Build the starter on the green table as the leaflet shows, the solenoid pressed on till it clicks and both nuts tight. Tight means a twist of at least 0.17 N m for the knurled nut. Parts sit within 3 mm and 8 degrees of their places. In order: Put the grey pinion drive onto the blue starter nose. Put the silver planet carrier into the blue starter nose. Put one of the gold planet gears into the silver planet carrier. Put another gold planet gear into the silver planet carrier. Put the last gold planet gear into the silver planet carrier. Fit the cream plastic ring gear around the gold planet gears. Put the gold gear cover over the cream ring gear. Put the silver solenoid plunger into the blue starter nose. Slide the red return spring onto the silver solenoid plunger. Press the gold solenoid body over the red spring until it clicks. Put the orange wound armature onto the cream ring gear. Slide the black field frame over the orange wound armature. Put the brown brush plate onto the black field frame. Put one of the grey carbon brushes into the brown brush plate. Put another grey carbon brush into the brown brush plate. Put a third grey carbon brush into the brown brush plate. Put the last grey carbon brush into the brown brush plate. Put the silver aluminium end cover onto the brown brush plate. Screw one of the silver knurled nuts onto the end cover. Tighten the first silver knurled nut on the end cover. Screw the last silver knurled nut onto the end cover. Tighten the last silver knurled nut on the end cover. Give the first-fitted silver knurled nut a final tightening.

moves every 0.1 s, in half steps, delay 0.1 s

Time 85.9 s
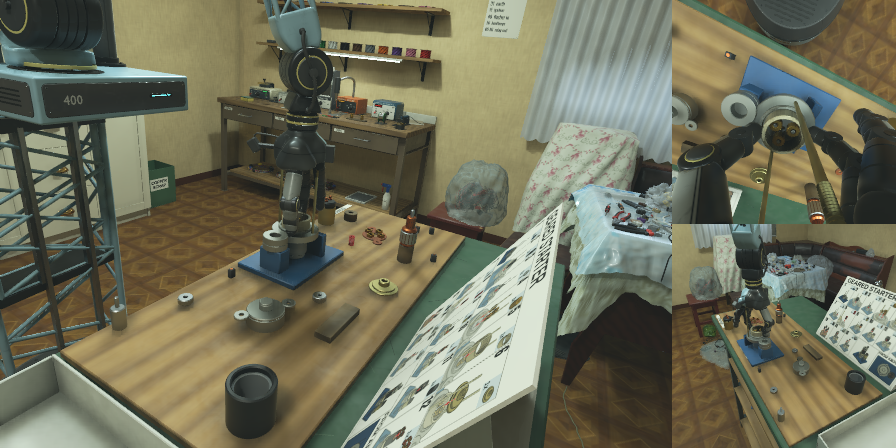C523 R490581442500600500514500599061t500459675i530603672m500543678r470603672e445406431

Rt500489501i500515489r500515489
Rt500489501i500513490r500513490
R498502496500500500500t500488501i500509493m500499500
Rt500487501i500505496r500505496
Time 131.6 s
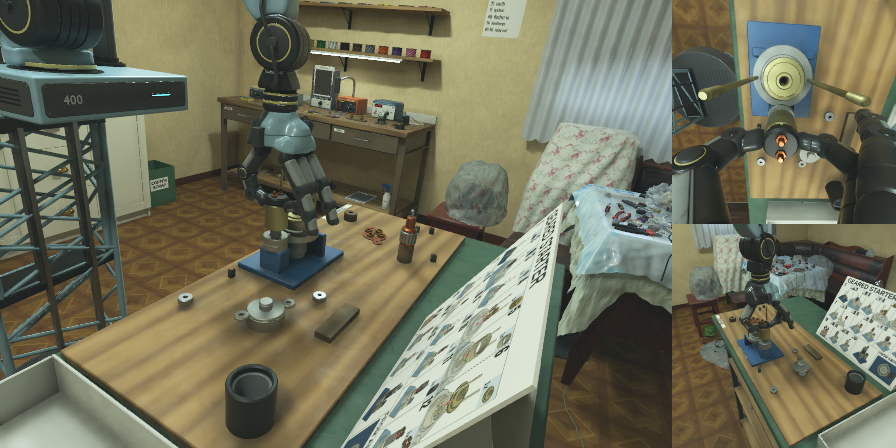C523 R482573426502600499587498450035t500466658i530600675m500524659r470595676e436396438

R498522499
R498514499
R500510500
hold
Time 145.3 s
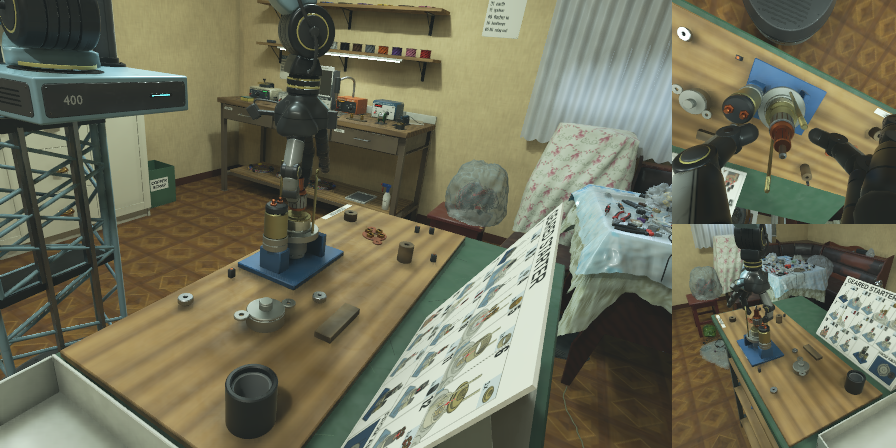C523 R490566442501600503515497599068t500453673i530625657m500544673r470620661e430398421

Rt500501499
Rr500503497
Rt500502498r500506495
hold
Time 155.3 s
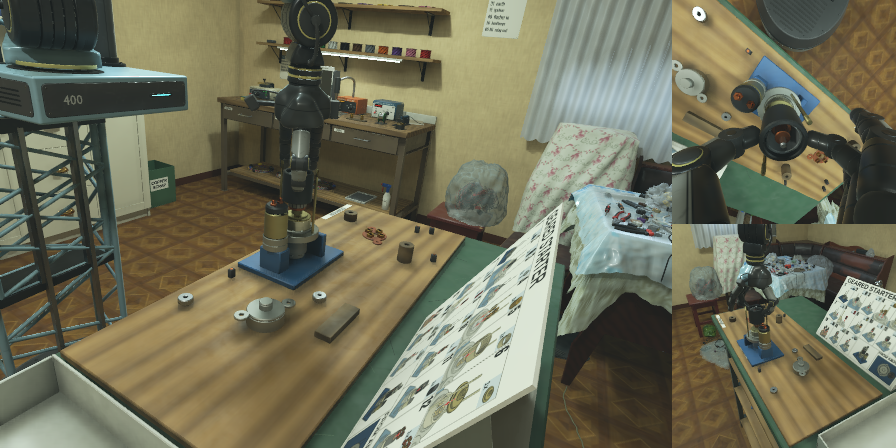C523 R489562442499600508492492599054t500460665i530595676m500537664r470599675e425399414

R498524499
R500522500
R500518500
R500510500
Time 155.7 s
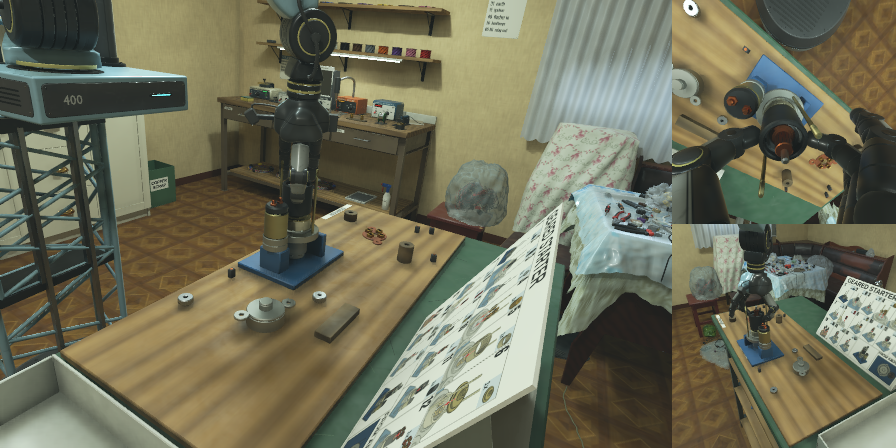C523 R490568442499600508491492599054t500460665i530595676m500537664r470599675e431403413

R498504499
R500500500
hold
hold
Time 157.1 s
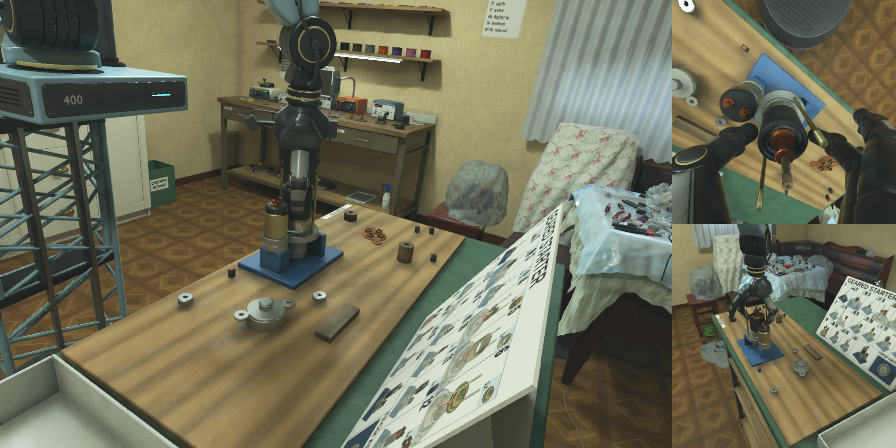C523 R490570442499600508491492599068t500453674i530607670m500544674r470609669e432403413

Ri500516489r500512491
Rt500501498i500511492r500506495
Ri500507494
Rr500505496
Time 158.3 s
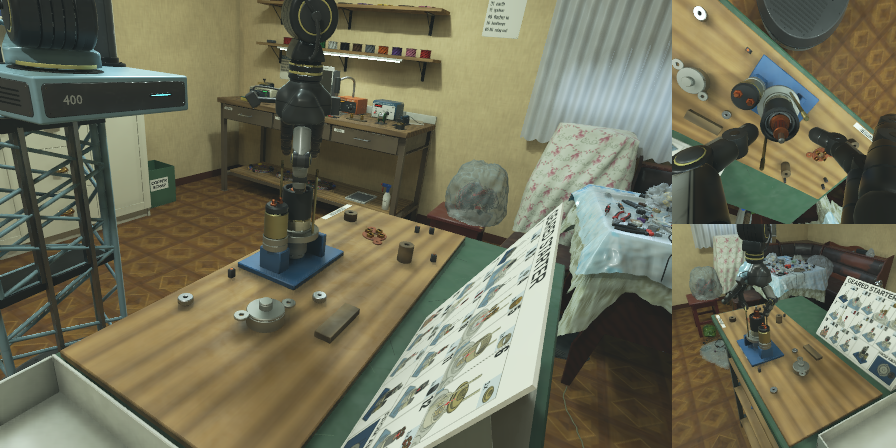C523 R490558442500600507491493599067t500454672i530622659m500544674r470621660e424398415

R524452522
R532466529r500505496
R539478535502502501500
R544490543500506500500
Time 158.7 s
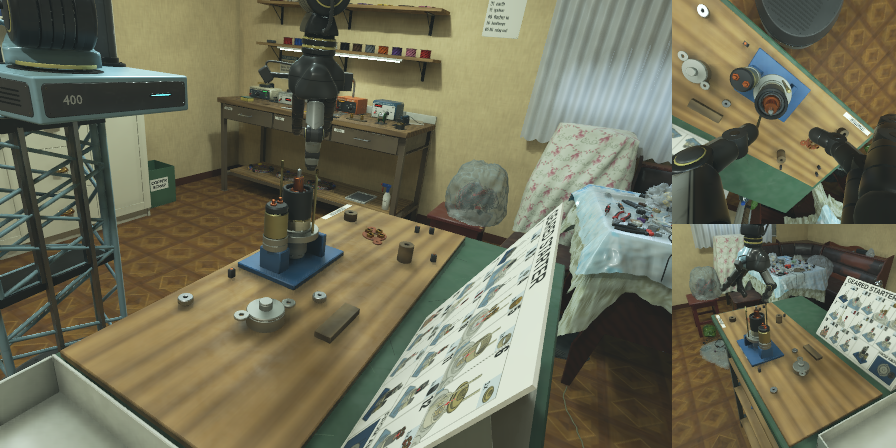C523 R495548447499600508492492599067t500454672i530622659m500544674r470623659e420394418

R550504549500518500500r500501499e544516520
R558518556498534499500e557522534
R562530556497546501500
R559538557496552500500
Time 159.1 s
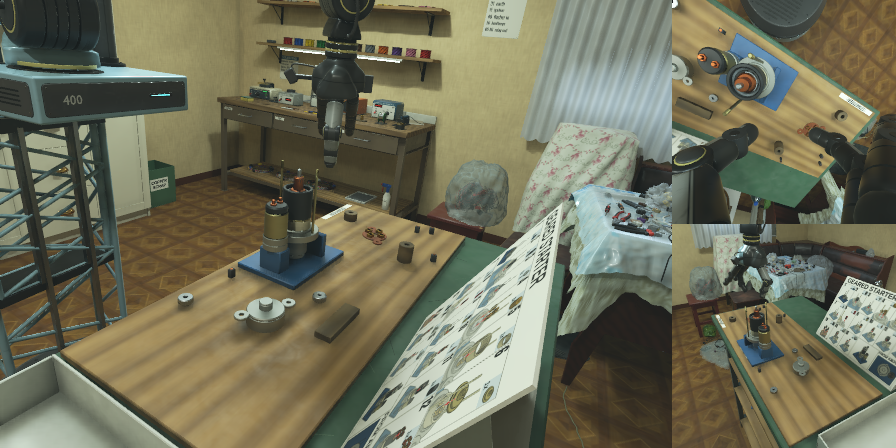C523 R506550457500600507509493599067t500454672i530622659m500544674r470625656e429397422

R556544555496554500500
R555550552497552498500
R557560553498550499500
R559570557497548501500
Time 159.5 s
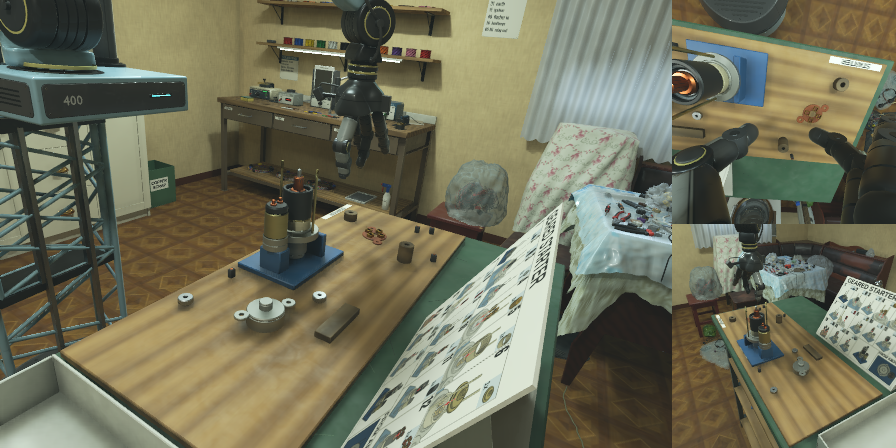C523 R518560468501600504545496589067t500454672i530622659m500544674r470625656e443404434

R561584558497536501500
R561594558498520499500
R551594547499508497500
R541586536
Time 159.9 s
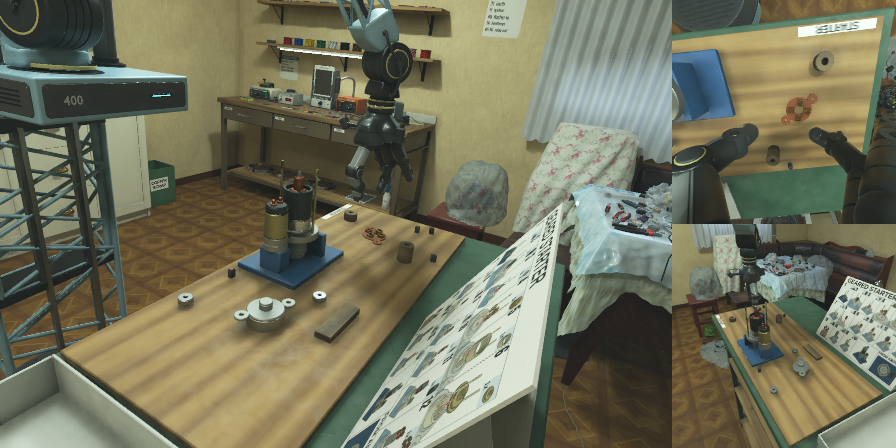C523 R531577480500600502563498577067t500454672i530622659m500544674r470625656e460417446

R527572525
R518558516
R511544509
R506534506
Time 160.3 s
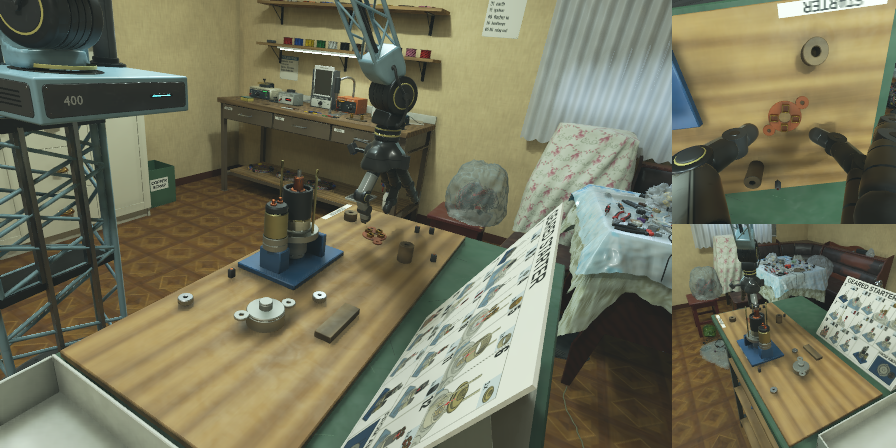C523 R536591485501600502564498577067t500454672i530622659m500544674r470625656e471429452

R502526504
R502520501
R501514498
R498510499
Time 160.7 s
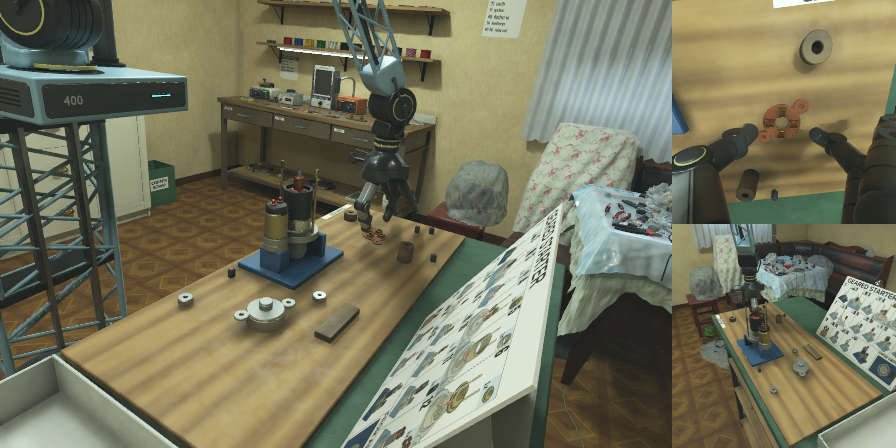C523 R537597485501600502564497577067t500454672i530622659m500544674r470625656e474434454

R500504500
hold
R500500500
hold
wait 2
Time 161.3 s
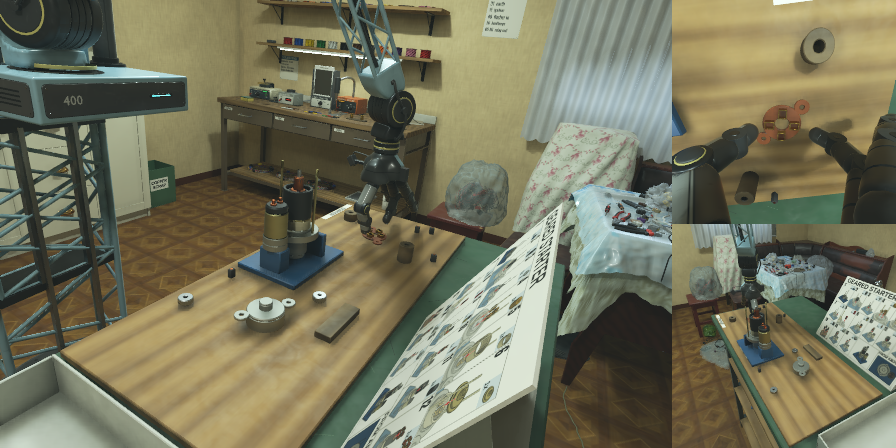C523 R537598486502600502564497577067t500454672i530622659m500544674r470625656e474435454

R499516497t500503495i500503497m500497495
R499532497t500505492m500495492
R500536500t500505492
R502526501t500504494i500503497m500496493
R498516499m500497495
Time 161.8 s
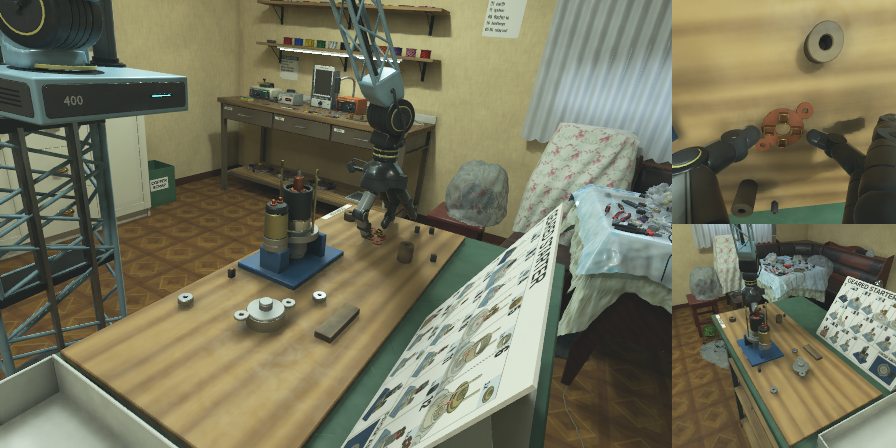C523 R537603485501600502564497577057t500458666i530622660m500539667r470625656e476438454

R498510499t500501497
R500504500t500501499m500500499
Rt500500503i500502498m500495498r500497502
Rt500505502i500499501m500489496r500494505
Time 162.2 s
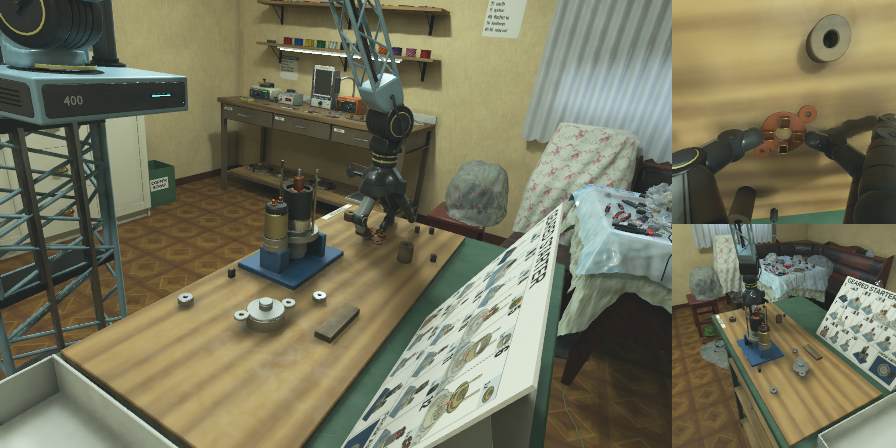C523 R537605485501600502564497577051t500462661i530621660m500536663r470625656e477440455

Rt500506501i500495504m500487494r500493506
Rt500505500i500493506m500493497r500492506
Rt500505495m500496499r500492506
Ri500497502r500492506
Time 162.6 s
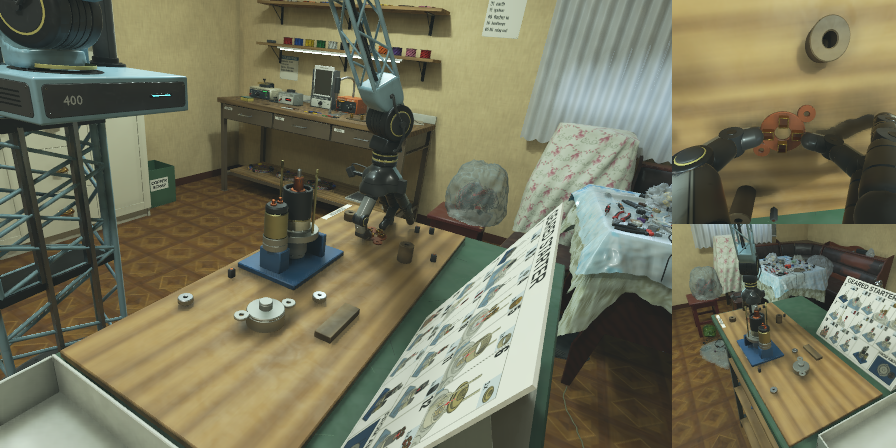C523 R537605485502600502564497577046t500462663i530617664m500531660r470618662e477440455

Rr500492505
Rr500492505
Rt500504498i500504497r500496503
Ri500505496r500499501
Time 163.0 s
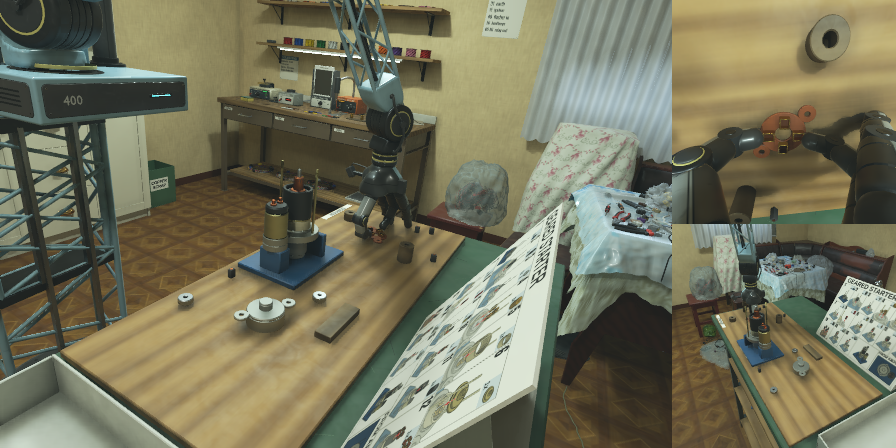C523 R537605485502600502564497577047t500462660i530609669m500532660r470608669e477439455

hold
Ri500505496r500501499
R500500500
R500496500
R498492499
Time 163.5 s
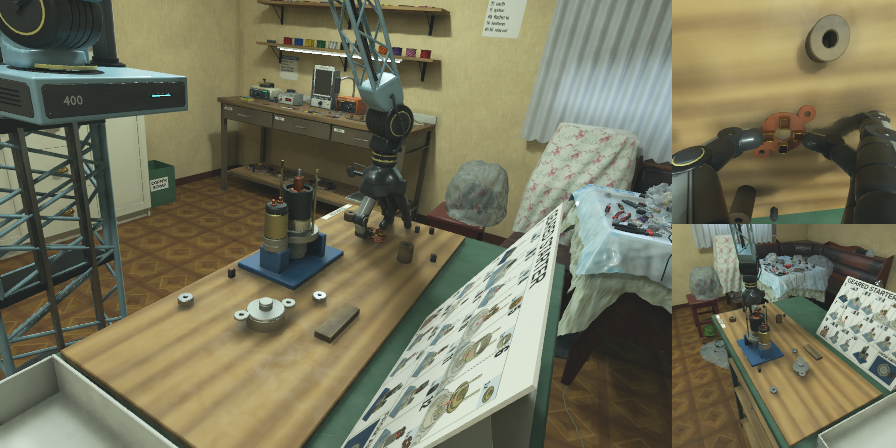C523 R537604485502600502564497577047t500462660i530610669m500532660r470608670e477439455

R497478498500498500500
R494462494500494500500
R486440485500486500500
R472424474499478502500
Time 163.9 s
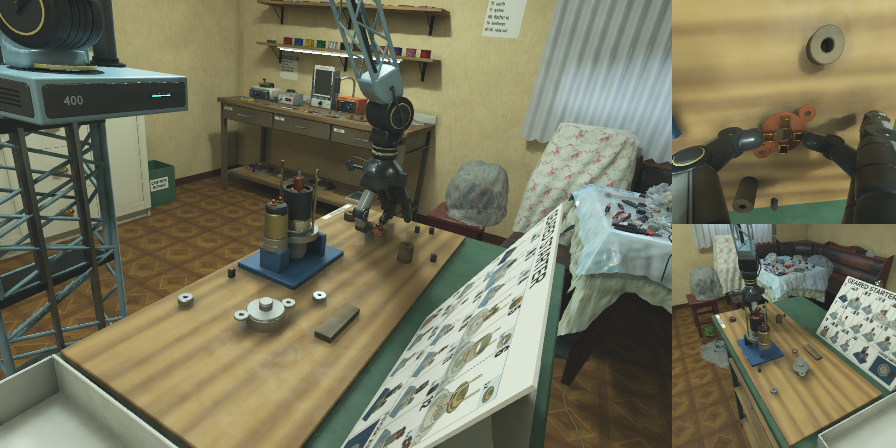C523 R536599485502600502561497579047t500463660i530610669m500532661r470608669e475436454

R455410459499470502500
R443404447500466500500
R435402437500466500500
R433404434499466502500
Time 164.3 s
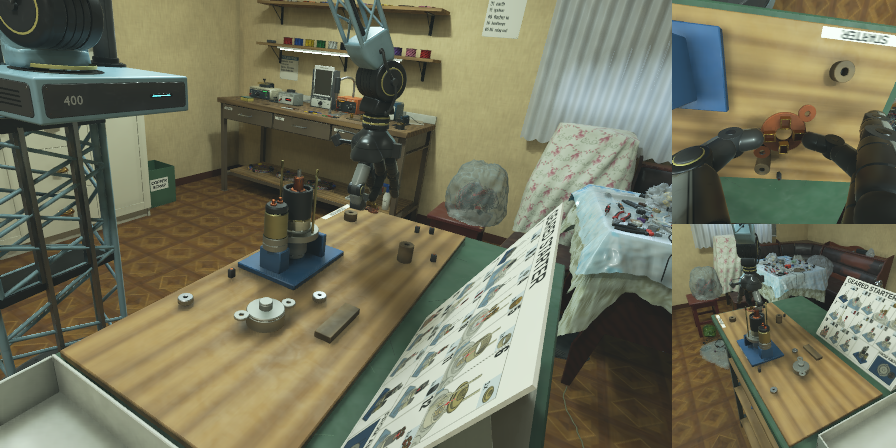C523 R526581476502600502543497590046t500463660i530610669m500532661r470608669e464422445

R430408434501466503500
R428412433501464503500
R427416431501464503500
R427420431499464502500e402438465
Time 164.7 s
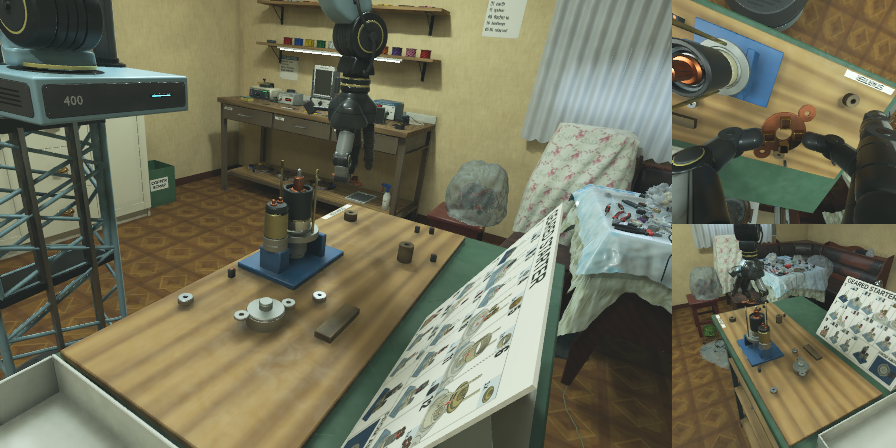C523 R512562462502600503519497598046t500463660i530610669m500532661r470608669e445406432

R427428431498464503500e405436499
R428436433500464504500e410436525
R434452439501464503500e424452517
R444468445501466503500e438468498
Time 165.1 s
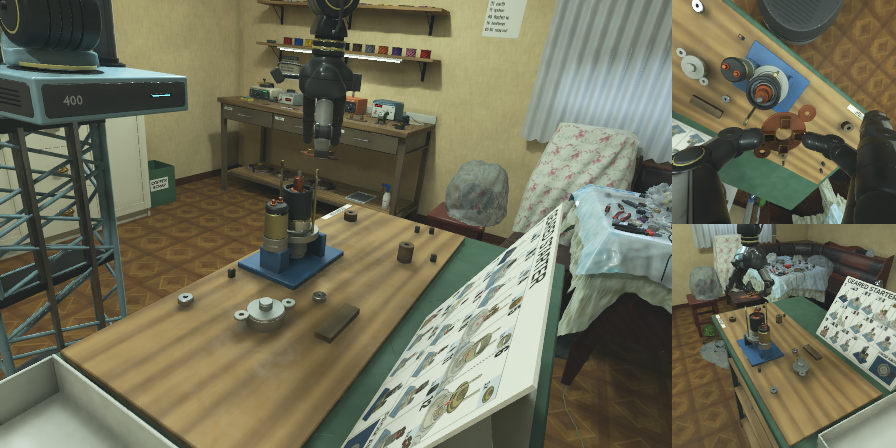C523 R497548449500600502493498600046t500463660i530610669m500532661r470608669e425392431

R461490460499474502500e466488487
R478506478499482502500e489500487
R492512490499488502500
R498510496
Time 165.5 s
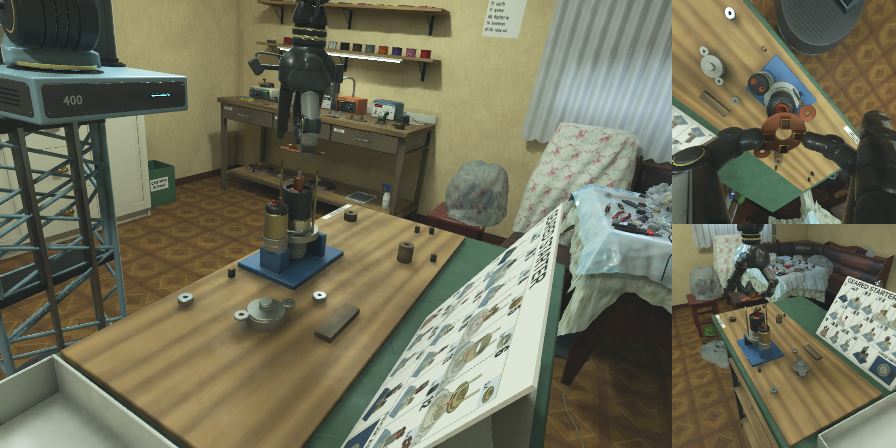C523 R490546442500600502476498597046t500463660i530610669m500532661r470608669e417388429

R498506499
R499502502500500500500
hold
hold
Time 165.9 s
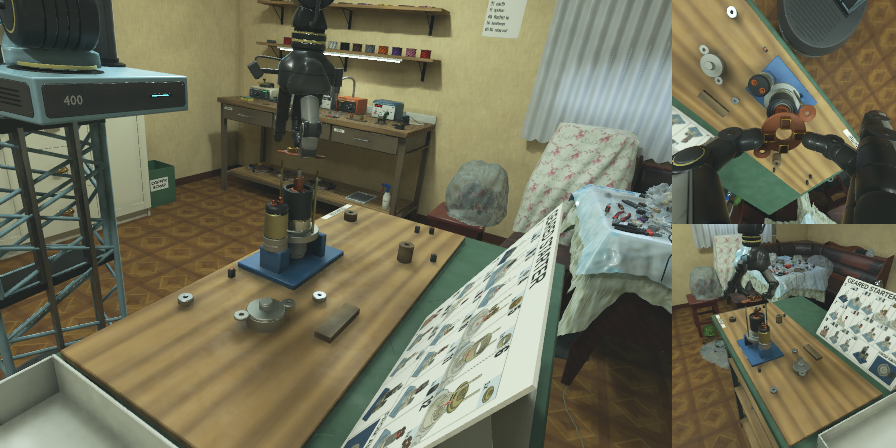C523 R490547442499600502474498597046t500463660i530610669m500532661r470608669e418389428

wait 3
R498506496508502498500
R497514493514502497500
R497526493514502497500
R498536496
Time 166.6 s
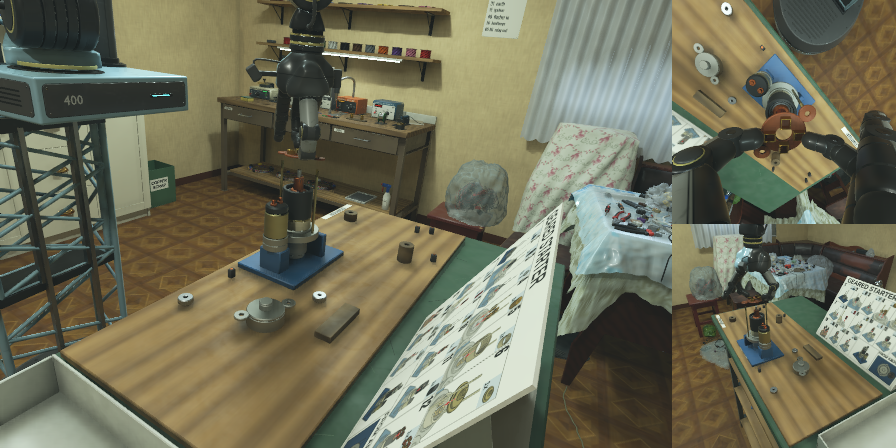C523 R490549441500600507475494597046t500463660i530610669m500532661r470608669e417390425

R499538502
R500536500
R500534500
R500534500
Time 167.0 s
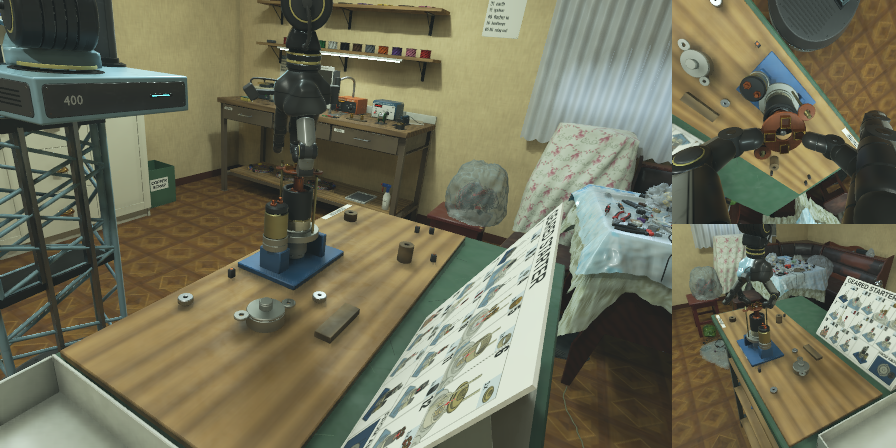C523 R490556441501599510475491596047t500463659i530610669m500533661r470608669e421394421

R500530500
R500526500
R500518500
R498512499
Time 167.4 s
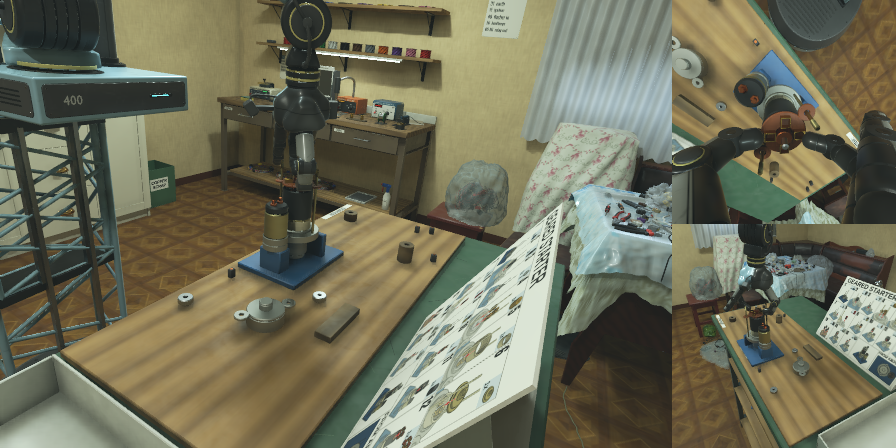C523 R490562441501599510476490596047t500463659i530610669m500533661r470608669e426397419

R498506499
hold
hold
Rm500495500
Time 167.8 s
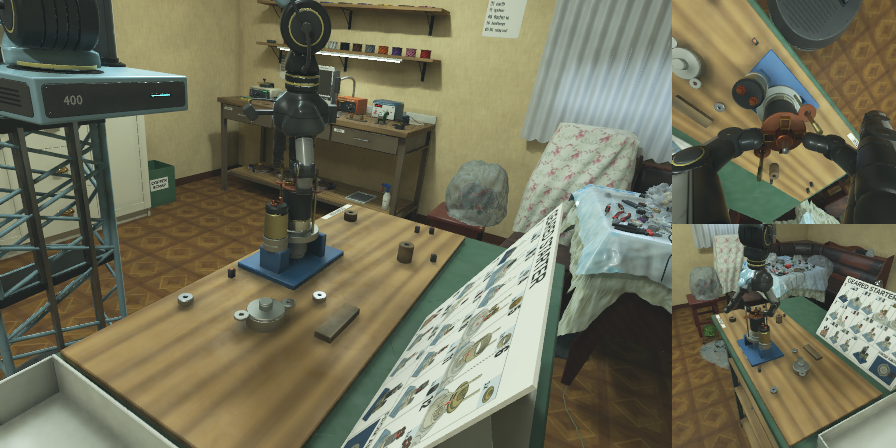C523 R490564441501599510476490596047t500463660i530610669m500533660r470608669e427398419

Rt500502499i500503498m500498500
Rt500500501i500501500m500499500
Rm500501500
Rt500499501
Rt500499502i500498501m500502502
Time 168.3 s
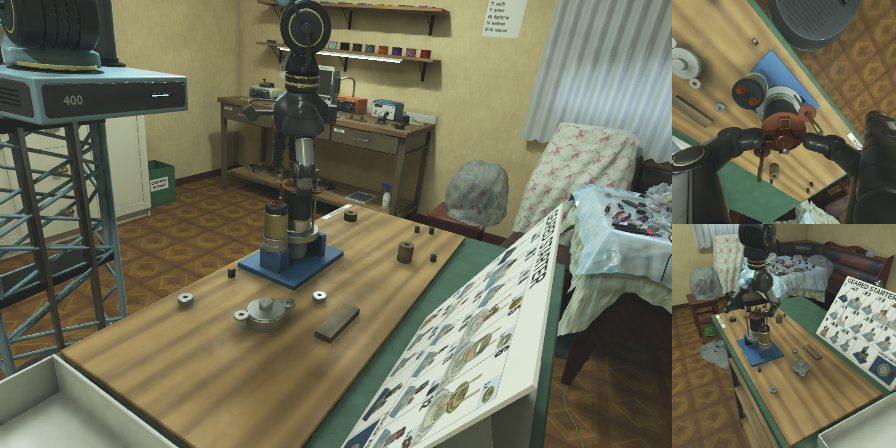C523 R490564441501599510476490596047t500462660i530610669m500533659r470608669e427398419

Ri500497502
Ri500497502
Rm500501501
R500486500i500499501m500500501
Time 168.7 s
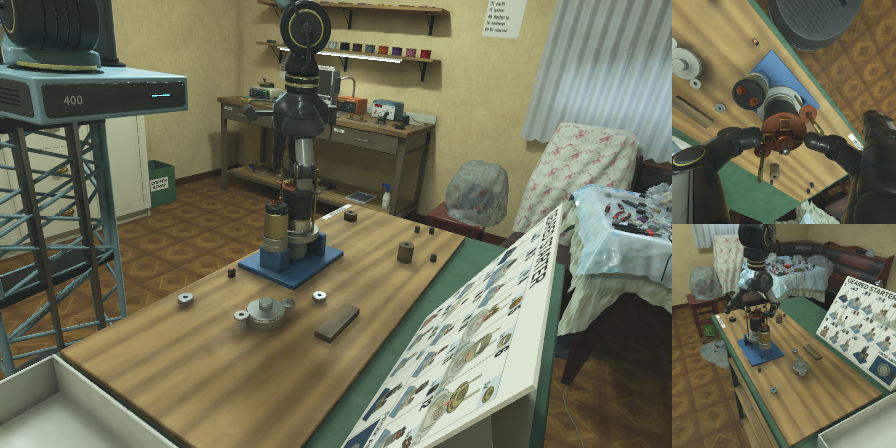C523 R490564441501599510476491597051t500461662i530607671m500535661r470608669e427398419

R502464501t500500499m500500501
R517436503500502500500t500500499i500504497m500501502r500503498
R540414508500506500500i500510492r500510494
R575428515499510502500i500513490r500513491
